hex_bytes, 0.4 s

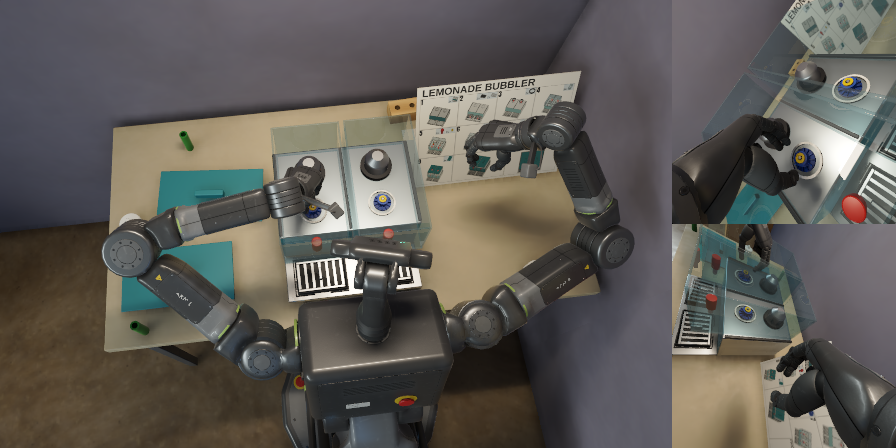R 342 1042 556, 6 100 -3, -88 7 47, 29, tips 15 25 124, 24 69 126, 7 69 126, -10 40 66, -22 39 59. L -56 1114 497, -4 100 -5, -31 -6 -95, 38, tips 15 -20 125, 24 -73 126, 6 -74 126, -10 -41 63, -21 -38 58. Base. Camera 1343, 1 93 36, 100 -1 0

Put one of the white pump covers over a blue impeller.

800800800800800800B138008008008008008008008008008008008008008008006008CB3F97F382581F4FC7FF86D80180079680180078D80180180F8317FF7F9812800800800
